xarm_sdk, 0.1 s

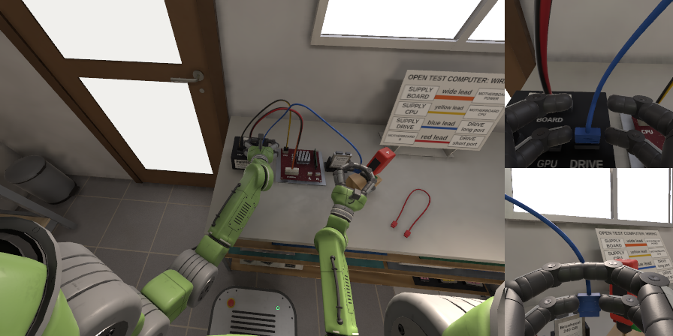R 512 -297 1066, 88 -39 26, -41 -91 -1, 0, tips 19 -9 129, 18 0 130, -18 17 130, -18 -18 130. L 666 20 972, 91 0 -41, 0 -100 0, 31, tips 18 24 130, 18 -24 130, -18 -24 131, -18 23 131. Base. Camera 104 6 1589, 58 5 -81, 9 -100 0
right.set_servo_cartesian([512.0, -296.6, 1065.7, -1.1, -75.0, 157.1])
right.set_gripper_position(0)
right.move_thumb(18.6, -9.3, 128.9)
right.move_index(18.4, -0.1, 129.7)
right.move_middle(-18.4, 17.2, 130.4)
right.move_ring(-18.4, -17.8, 130.5)
left.set_servo_cartesian([665.6, 20.4, 971.7, -179.5, -65.9, -0.4])
left.set_gripper_position(212)
left.move_thumb(18.2, 23.9, 130.4)
left.move_index(18.4, -23.6, 130.4)
left.move_middle(-18.4, -23.8, 131.0)
left.move_ring(-18.4, 23.5, 130.7)
base.move(0.0, 0.0, 0.0)

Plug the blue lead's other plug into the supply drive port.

right.set_servo_cartesian([512.0, -296.6, 1065.5, -1.3, -74.9, 157.3])
right.move_thumb(18.5, 7.7, 116.9)
right.move_index(18.4, -26.2, 105.6)
right.move_middle(-18.4, -11.3, 109.9)
right.move_ring(-18.4, 11.1, 109.5)
left.set_servo_cartesian([665.5, 20.8, 972.9, -179.4, -66.0, -0.5])
left.set_gripper_position(170)
left.move_thumb(18.2, 19.9, 130.4)
left.move_index(18.4, -18.6, 130.4)
left.move_middle(-18.4, -18.8, 131.0)
left.move_ring(-18.4, 18.5, 130.7)
